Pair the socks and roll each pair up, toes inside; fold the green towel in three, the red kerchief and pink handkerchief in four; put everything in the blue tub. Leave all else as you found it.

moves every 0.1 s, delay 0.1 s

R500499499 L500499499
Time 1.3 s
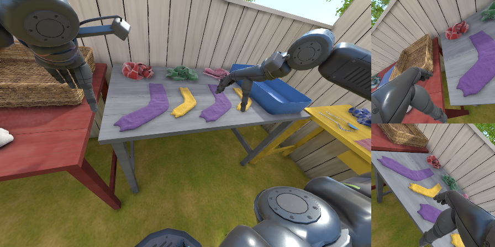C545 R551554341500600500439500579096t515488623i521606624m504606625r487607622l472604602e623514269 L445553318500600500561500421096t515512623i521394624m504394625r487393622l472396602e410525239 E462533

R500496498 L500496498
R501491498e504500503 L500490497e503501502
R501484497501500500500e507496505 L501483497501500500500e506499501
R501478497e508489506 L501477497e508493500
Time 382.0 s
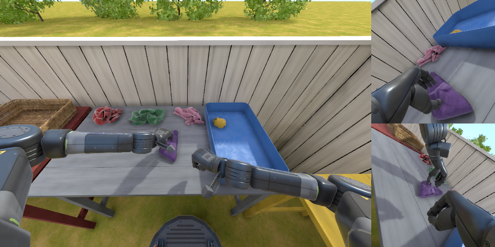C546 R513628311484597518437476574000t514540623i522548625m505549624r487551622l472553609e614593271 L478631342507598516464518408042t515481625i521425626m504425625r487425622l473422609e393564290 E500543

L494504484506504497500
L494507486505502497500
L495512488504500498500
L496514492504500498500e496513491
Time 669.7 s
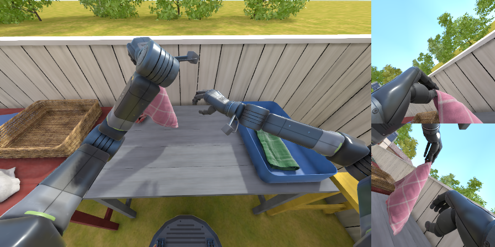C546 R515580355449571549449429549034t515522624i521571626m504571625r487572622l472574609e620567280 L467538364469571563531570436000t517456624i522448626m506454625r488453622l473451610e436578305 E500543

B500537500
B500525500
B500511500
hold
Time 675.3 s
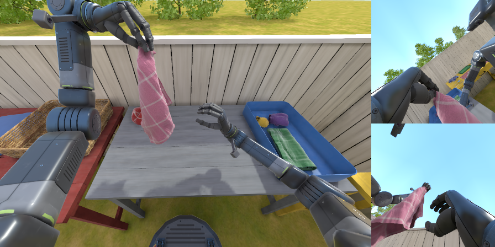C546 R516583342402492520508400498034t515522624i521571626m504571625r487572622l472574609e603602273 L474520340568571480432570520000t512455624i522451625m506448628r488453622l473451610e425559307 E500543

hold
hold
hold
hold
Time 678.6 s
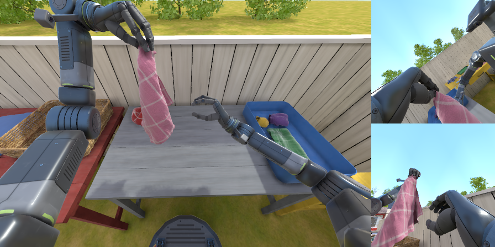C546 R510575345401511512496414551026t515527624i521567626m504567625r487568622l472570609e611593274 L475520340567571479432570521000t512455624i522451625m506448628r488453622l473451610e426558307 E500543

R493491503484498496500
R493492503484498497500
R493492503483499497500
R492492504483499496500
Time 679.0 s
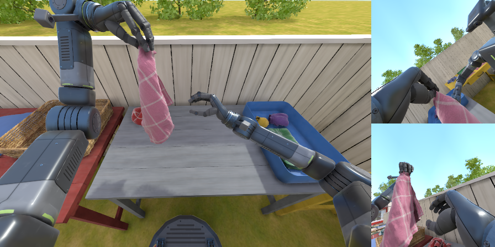C546 R507572347402518505491429570026t515526624i521567626m504567625r487568622l472570609e614586277 L475520340567571479432570521000t512455624i522451625m506448628r488453622l473451610e426558307 E500543

R492492503484500495500
R492492503485502495500
R491492503484503494500
R490492503484502494500
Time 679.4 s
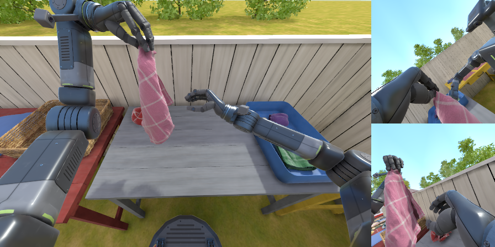C546 R504570348403526501487449585026t515526624i521567626m504567625r487568622l472570609e615577281 L475520340567571479432570521000t512455624i522451625m506448628r488453622l473451610e426558307 E500543

R490493503485502494500
R489494503485503494500
R489494503484503494500
R489493503484502494500
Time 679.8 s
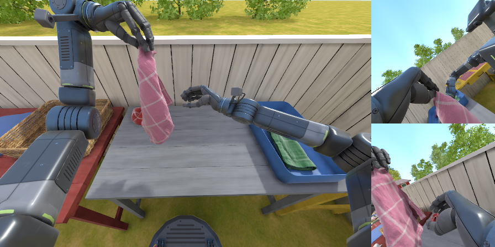C546 R500568350406534498487471595026t515526624i521567626m504567625r487568622l472570609e615566286 L475520340567571479432570521000t512455624i522451625m506448628r488453622l473451610e426558307 E500543

R489493504485502494500
R489494504485503494500e489462512
R491495503487503495500e490468509
R493496501491502496500e491479507
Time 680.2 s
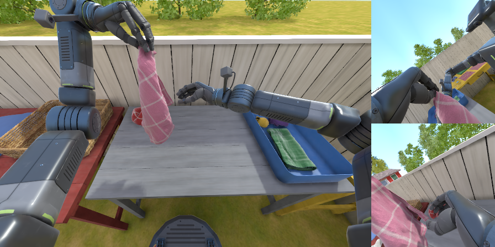C546 R496566352409540492489494599026t515526624i521567626m504567625r487568622l472570609e611551292 L475520340567571479432570521000t512455624i522451625m506448628r488453622l473451610e426559307 E500543

hold
R499499499499500499500
hold
L500499498
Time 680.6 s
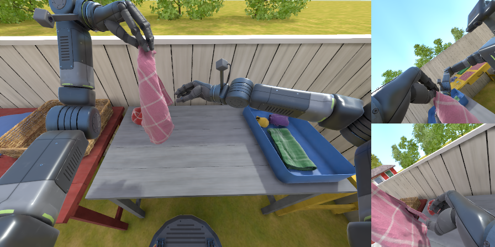C546 R494566352410542491490500600026t515526624i521567626m504567625r487568622l472570609e609545293 L475520340567571479432570521000t512455624i522451625m506448628r488453622l473451610e426558307 E500543

hold
R497500499
R494501498
R491502498
R489503497
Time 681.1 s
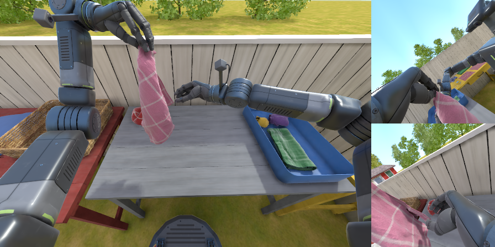C546 R493566352410542491490500600026t515526624i521567626m504567625r487568622l472570609e608546294 L475520340567571479432570521000t512455624i522451625m506448628r488453622l473451610e426558307 E500543

R488504497
R488504497
R488504498
R488504498
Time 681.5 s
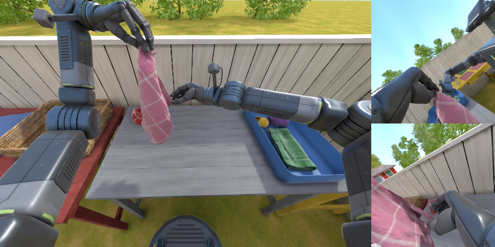C546 R489568351410542491490500600026t515526624i521567626m504567625r487568622l472570609e605549296 L475520340567571479432570521000t512455624i522451625m506448628r488453622l473451610e426558307 E500543

R490504498
R493503498500499500500
R497500498
hold
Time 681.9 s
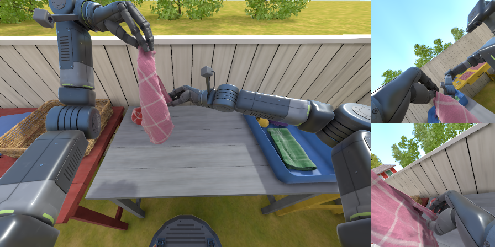C546 R484570351410542490490500599026t515526624i521567626m504567625r487568622l472570609e602552298 L475520340567571479432570521000t512455624i522451625m506448628r488453622l473451610e426558307 E500543

hold
R500499499
Rt500503500i500496500m500498501r500497500l500497500
Rt500505500i500494500m500496501r500495500l500495500
R500499498i500494500m500495500r500495500l500495500
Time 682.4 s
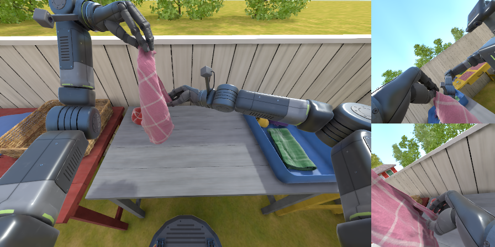C546 R484570351410542490489500599023t515528624i521566626m504566625r487567622l472568609e602552298 L475520340567571479432570521000t512455624i522451625m506448628r488453622l473451610e426558307 E500543

Rt500504500i500494500m500494500r500494500l500495500
Rt500504500i500494500m500494500r500494500l500495500
Rt500504500i500494500m500495500r500494500l500495500
Rt500504500i500493499m500494499r500494500l500495500
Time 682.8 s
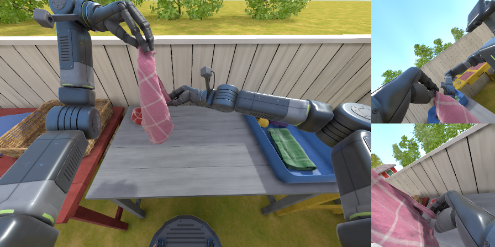C546 R484570351410542490489500599011t515533624i521558626m504559626r487559622l472562609e602552298 L475520340567571479432570521000t512455624i522451625m506448628r488453622l473451610e426558307 E500543

Rt500504500i500493499m500494499r500494500l500495500
Rt500504500m500495500r500494500l500495500
Rt500505500m500496500l501495500
Rt500505500i500496499m500496500r500494500l501495500
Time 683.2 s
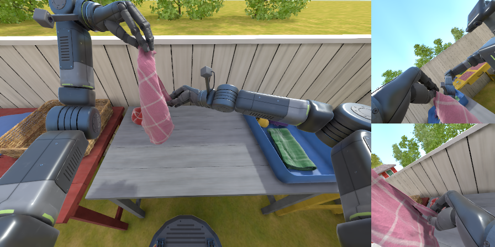C546 R484570351410542490489500599000t515537625i521551625m504553625r487552622l472556609e602552298 L475520340567571479432570521000t512455624i522451625m506448628r488453622l473451610e426558307 E500543

Rt500506500m500495500l500495500
Rt500507500i500495499m500495500l500495500
hold
Rt502517494i499491497m500496498
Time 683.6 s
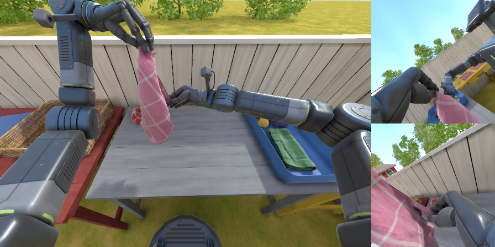C546 R484570351410542490489500599000t515539626i522552626m504549626r487547622l472550609e602552298 L475520340567571479432570521000t512455624i522451625m506448628r488453622l473451610e426558307 E500543

Rt503531486i498484493m501492495
Rt505543479i497477489m501488493
hold
hold
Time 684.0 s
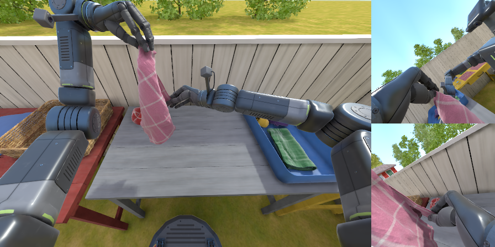C546 R484570351410542490489500599000t514541626i519551626m505549626r487547622l472549609e602552298 L475520340567571479432570521000t512455624i522451625m506448628r488453622l473451610e426558307 E500543

Rt505540480i498477489
hold
hold
hold
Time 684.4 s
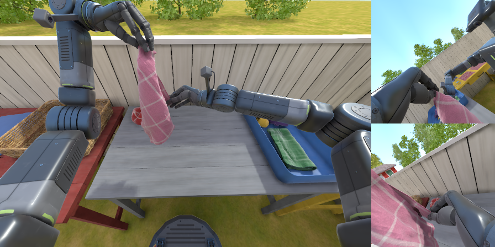C546 R484570351410542490489500599000t515542626i522551626m506549627r487547622l472549609e602552298 L475520340567571479432570521000t512455624i522451625m506448628r488453622l473451610e426558307 E500543

hold
hold
hold
hold
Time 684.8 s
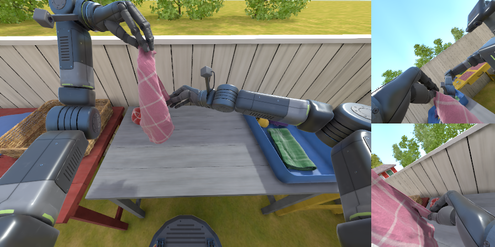C546 R484570351410542490489500599000t515542626i522551626m506549627r487547622l472549609e602552298 L475520340567571479432570521000t512455624i522451625m506448628r488453622l473451610e426558307 E500543

hold
R504499501502499498500 L500501498
R509498503503497496500 L501504497e495504498
R514498506505496494500 L501508496e490506497
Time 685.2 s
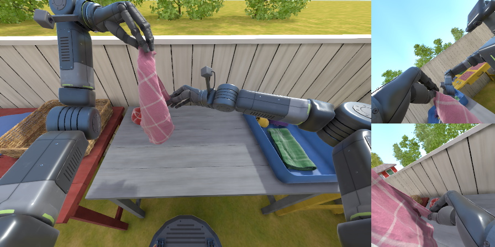C546 R485570351411544490488499599000t515543626i522551626m506549627r487547622l472549609e602551298 L475520340567571479432570521000t512455624i522451625m506448628r488453622l473451610e426559307 E500543

R517497507507494492500e503462495 L501511496500501501500e492507497
R519497509508493490500 L501513495
R520495510508494490500 L502513495500500501500
R519496508507494491500 L502512495
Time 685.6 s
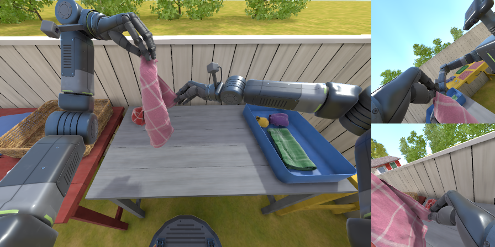C546 R493570355418555488479491597000t515543625i522551626m506549627r487547622l472549609e603537296 L475525339566572479432570521000t512455624i522451625m506448628r488453622l473451610e423562305 E500543

R518496506507493491500 L503512495500500501500
R518496505508493491500 L503513494501501502500
R518496504508493490500 L503513494
R517496502508493490500 L502514494
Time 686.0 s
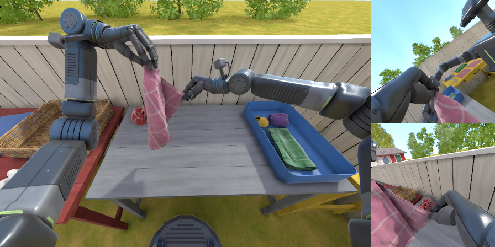C546 R500569358425565487470485594000t515543625i522551626m506549627r487547622l472549609e606539294 L476530337565573479430569522000t512455624i522451625m506448628r488453622l473451610e422568304 E500543

R516496501508493491500 L502514494500500501500
R516496500509494491500e506499495 L502514494
R516496499509495492500e507498494 L503513494501499502500
R516495498511495493500e509498492 L504514493501499502500
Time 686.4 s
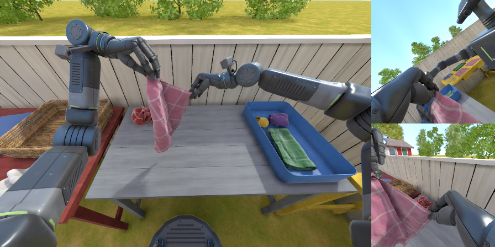C546 R508568359437577490458478588000t515544625i522551626m506550627r487547622l472549609e608541293 L477538335564574480429567522000t512455623i522451625m506448629r488453622l473451610e421573302 E500543

R516495498511496493500 L504514493501499502500
R515494498512496493500 L504514493500499502500
R515496497511496493500 L503515493500499503500
R514496497511496494500 L504515493
